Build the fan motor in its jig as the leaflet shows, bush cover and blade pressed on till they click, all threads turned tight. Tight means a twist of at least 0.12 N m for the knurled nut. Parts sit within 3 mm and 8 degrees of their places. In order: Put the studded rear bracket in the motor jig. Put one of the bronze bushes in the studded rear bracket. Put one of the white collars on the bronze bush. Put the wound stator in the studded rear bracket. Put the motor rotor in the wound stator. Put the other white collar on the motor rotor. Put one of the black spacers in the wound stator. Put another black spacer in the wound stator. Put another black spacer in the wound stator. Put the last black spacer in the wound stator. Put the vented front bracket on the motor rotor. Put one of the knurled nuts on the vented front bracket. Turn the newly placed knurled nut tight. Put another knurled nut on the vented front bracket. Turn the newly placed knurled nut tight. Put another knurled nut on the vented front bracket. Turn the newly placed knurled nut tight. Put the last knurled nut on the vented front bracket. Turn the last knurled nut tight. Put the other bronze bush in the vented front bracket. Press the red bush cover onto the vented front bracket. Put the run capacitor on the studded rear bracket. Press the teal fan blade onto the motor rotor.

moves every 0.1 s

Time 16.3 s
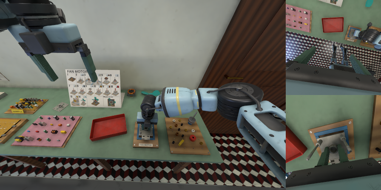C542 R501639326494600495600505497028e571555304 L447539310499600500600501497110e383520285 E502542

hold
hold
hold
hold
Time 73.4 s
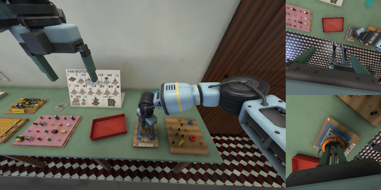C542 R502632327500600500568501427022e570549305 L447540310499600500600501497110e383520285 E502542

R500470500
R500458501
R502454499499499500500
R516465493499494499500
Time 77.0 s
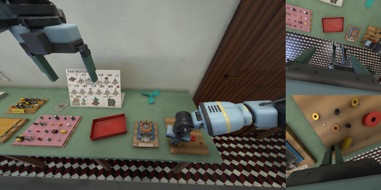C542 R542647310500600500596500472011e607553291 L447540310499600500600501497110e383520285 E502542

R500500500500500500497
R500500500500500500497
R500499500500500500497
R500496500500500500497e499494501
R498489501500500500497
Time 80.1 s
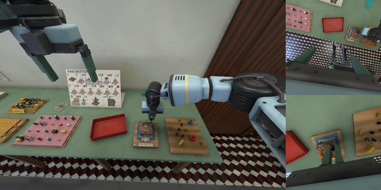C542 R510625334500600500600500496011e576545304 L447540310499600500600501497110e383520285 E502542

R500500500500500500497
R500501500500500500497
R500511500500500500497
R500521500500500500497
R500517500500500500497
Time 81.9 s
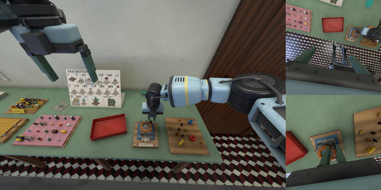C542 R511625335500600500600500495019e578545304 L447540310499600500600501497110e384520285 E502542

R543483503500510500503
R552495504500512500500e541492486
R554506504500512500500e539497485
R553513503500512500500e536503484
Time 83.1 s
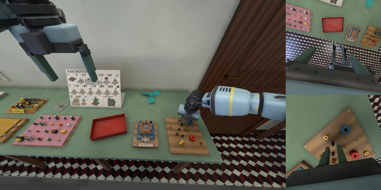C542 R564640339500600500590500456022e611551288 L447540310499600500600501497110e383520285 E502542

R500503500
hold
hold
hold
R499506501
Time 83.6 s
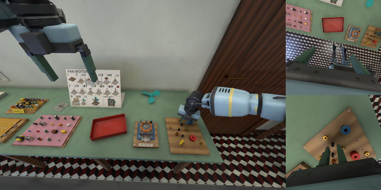C542 R564641339500600500590500456022e611551288 L447540310499600500600501497110e383520285 E502542

R499513502
R499513501e494504504
R500509500
R500505501
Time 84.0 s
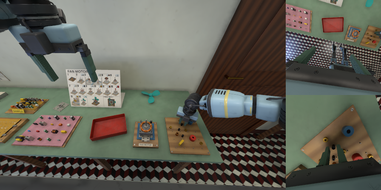C542 R563645340500600500590500456022e609553289 L447540310499600500600501497110e383520285 E502542

R500505499
hold
hold
R500500500500501500486
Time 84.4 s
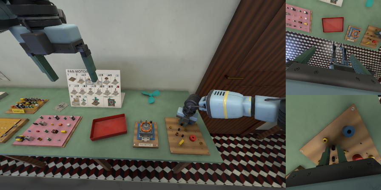C542 R563647339500600500590500456022e609554290 L447540310499600500600501497110e383520285 E502542

hold
hold
hold
hold
R500500500500499500497
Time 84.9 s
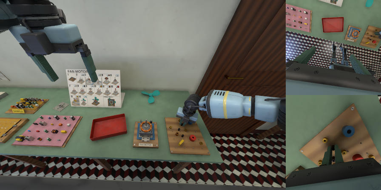C542 R563647339500600500589500455011e609554290 L447540310499600500600501497110e383520285 E502542

hold
hold
R500495500
R498489500
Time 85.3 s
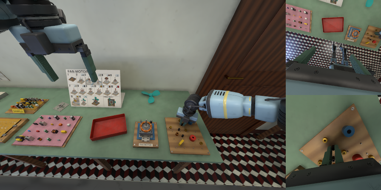C542 R563646339500600500590500456010e609554289 L447540310499600500600501497110e383520285 E502542

R487476500500498500500
R473467499500496500500
R460465499500493500500
R452469498500491500500
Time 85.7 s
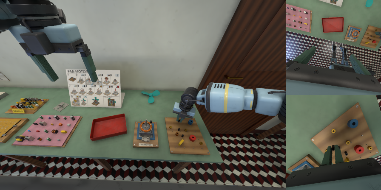C542 R553633339500600500592501461010e606548292 L447540310499600500600501497110e383520285 E502542

R448473497500491500500e470485518
R446476497500491500500
R445479497499490500500
R444481498500490500500
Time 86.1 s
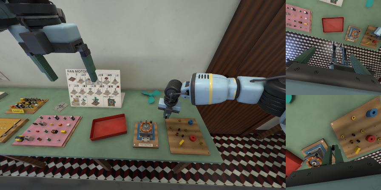C542 R529622337500600500597500475010e592542299 L447539310499600500600501497110e383519285 E502542

R444484498500490500500
R443487497500490500500
R445493497500491500500
R450500497500491500500e455502506
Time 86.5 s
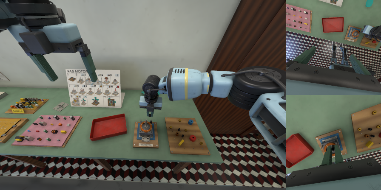C542 R504617336501600500599499490010e572542304 L447539310499600500600501497110e383520285 E502542

R465507498500493501500
R481510499
R492509500500499500500
R498504501
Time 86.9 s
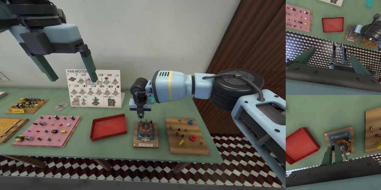C542 R493620335500600500600500496010e562544305 L447540310499600500600501497110e383520285 E502542

hold
hold
hold
R501503499
R501506498
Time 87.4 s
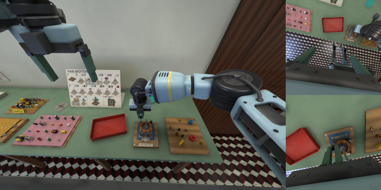C542 R494621335500600500600500496010e562545305 L447540310499600500600501497110e383520285 E502542

R501507498
R500505499
R500505500
R500505500
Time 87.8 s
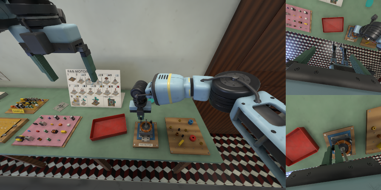C542 R494623335500600500600500496010e562546305 L447540310499600500600501497110e383520285 E502542

R500504500
hold
hold
hold
R500511500
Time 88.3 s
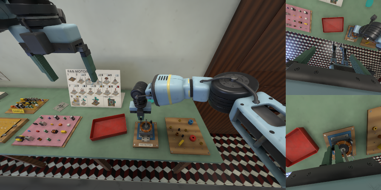C542 R494624335500600500600500496010e562547305 L447540310499600500600501497110e383520285 E502542

R500521500
R500518500
R500508500
R500502500
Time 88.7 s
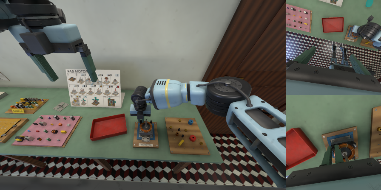C542 R494631335500600500600500496010e561551305 L447540310499600500600501497110e383520285 E502542

hold
hold
hold
R500500500500500500509
hold
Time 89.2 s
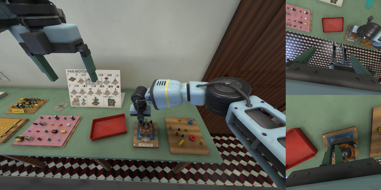C542 R494631335500600500600500496012e560551305 L447540310499600500600501497110e383520285 E502542

hold
hold
R500494500
R500483500
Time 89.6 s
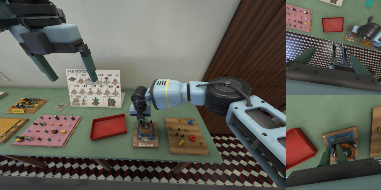C542 R494630335500600500600500496019e561550305 L447540310499600500600501497110e383520285 E502542

R509476500500502500500
R526475498500505500500
R541482497500508501503
R549493496500509500500
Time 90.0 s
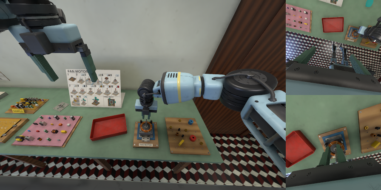C542 R504620334500600500599500489022e572543305 L447540310499600500600501497110e384520285 E502542

R552503495500510500500e544493490
R551507496500510500500e543495488
R551511496499510500500e541500486
R551514495499510500500
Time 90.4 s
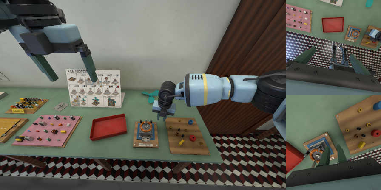C542 R527623332500600500597500474022e592542299 L447540310499600500600501497110e383520285 E502542

R549515496500510500500
R549520496500510499500
R544523496500509499500
R538525497500507500500
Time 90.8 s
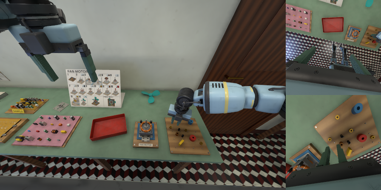C542 R548632331500600500592500460022e607545292 L447540310499600500600501497110e383520285 E502542

R528523498500505500500
R516519498500503500500
R507512499
R502506500
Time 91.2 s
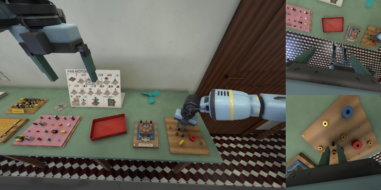C542 R556640330499600500590501456022e611550288 L447540310499600500600501497110e383520285 E502542

R500502501
hold
hold
R500507500
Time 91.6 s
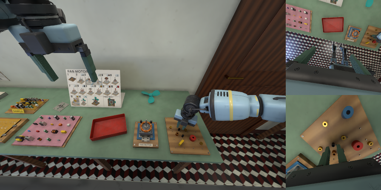C542 R556641330500600500590501456022e611550288 L447540310499600500600501497110e383520285 E502542

R499513500500501499500e494504504
R499513500e494504504
R500509501500500500500e497503502
R501507499
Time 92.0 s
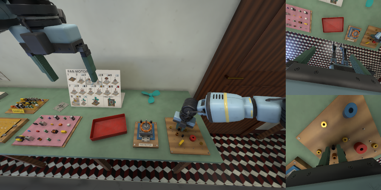C542 R556646330500600500589500455022e609552290 L447540310499600500600501497110e383520285 E502542

R500503500
R499501500
hold
hold
R500500500500500500486
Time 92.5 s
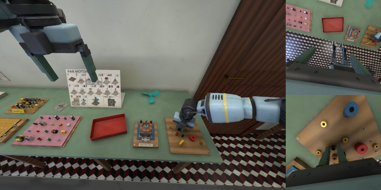C542 R556647330500600500589500455022e609552290 L447540310499600500600501497110e383520285 E502542

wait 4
R500500500500500500497
R500500500500500500497
R500500500500500500497
R500500500500500500497
R500499500500500500497
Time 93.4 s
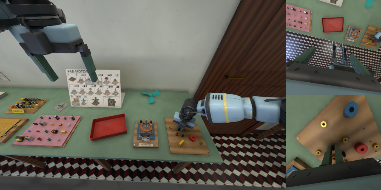C542 R556647330500600500589500455011e609552290 L447540310499600500600501497110e383520285 E502542

R500496500500500500497
R499489500500500500497
R492476499500499500497
R484464498500497500497
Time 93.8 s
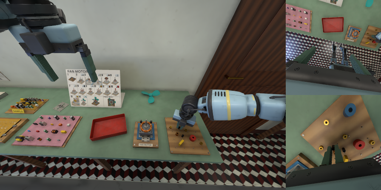C542 R554639330500600500590500456011e609550290 L447540310499600500600501497110e383520285 E502542

R473461496500494500497
R465463494500493500497
R460467493500492500497
R456470493499492500497e474483514
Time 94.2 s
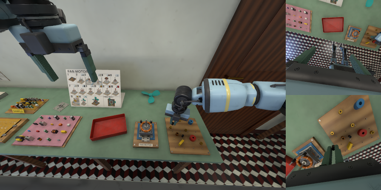C542 R538623327500600500594500467011e604542293 L447540310499600500600501497110e383520285 E502542

R454473493499491500497e469484515
R453476493500491500497e466487515
R452480492500491500497e465491514
R451484491500490500497e462493513
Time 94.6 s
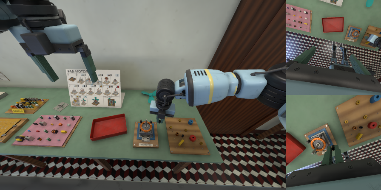C542 R517613323501600500598499480011e589536300 L447540310499600500600501497110e383520285 E502542

R449489492500490501497e459496512
R449497492500490501497
R456510493500492500497
R466520494500494500497
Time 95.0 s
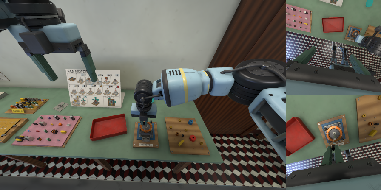C542 R496614319501600500600499494011e571537304 L447539310499600500600501497110e384519285 E502542

R481522496500496500497
R493517499500498501497
R499510500500499501497
R500504501500500500497
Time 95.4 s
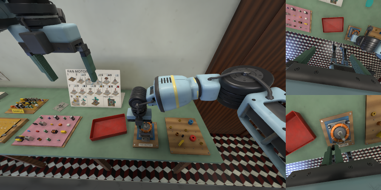C542 R493620319500600500600500497011e565542305 L447539310499600500600501497110e383520285 E502542

R500501500500500500497
R500501500500500500497
R500500500501500500497
R500500500500500500497
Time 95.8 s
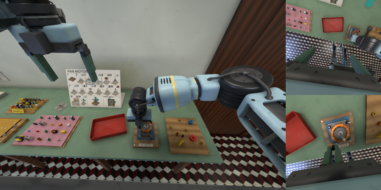C542 R493621319500600500600500497011e565542305 L447539310499600500600501497110e383520285 E502542

R501500500500500500497
R501504499500500500497
R501507499500500500497
R500508499500500500497
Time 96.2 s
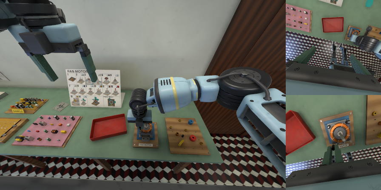C542 R493623319500600500600500497011e565543305 L447539310499600500600501497110e383520285 E502542

R500507500500500500497
R500504500500500500497
R500501500500500500497
R500500500500500500497
R500500500500500500497
R500502500500500500497
